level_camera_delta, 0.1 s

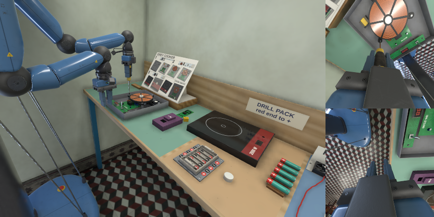R -253 324 707, 0 100 0, 66 -1 76, 24. L -205 255 1014, 1 100 1, -17 1 -99, 30. Base. Camera 1295, 3 43 90, 100 -7 0

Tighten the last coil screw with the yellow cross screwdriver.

R501500501500500500500 L499505501500560501470 B500500500
